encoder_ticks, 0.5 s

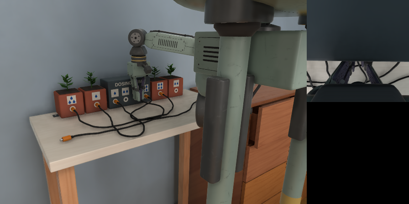R joints 57 103 -79 97 103 -98 42, 736 -62 48, 4 0 -100, 1 -100 0, 13. Torso joints 571. Base. Camera -136 432 315, 80 -52 -28, -55 -84 -1
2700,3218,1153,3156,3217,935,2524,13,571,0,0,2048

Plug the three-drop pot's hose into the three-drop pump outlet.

2689,3217,1147,3139,3196,953,2513,0,571,0,0,2048
